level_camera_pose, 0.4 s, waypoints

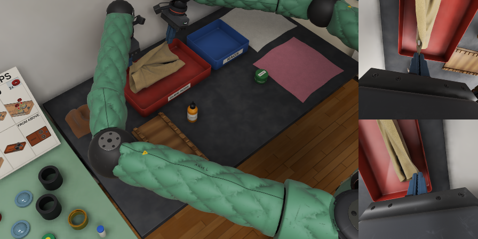R -41 999 1121, -25 95 -20, -62 0 78, 2. L -183 944 943, 0 100 0, 62 0 -78, 2. Base. Camera 1091, 0 81 59, 100 0 0
R490750530475595480438500578002 L454736486500600500562500422002 B500500500

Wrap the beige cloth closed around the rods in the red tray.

R488754531468591475438500578000 L454736487500600500562500422003
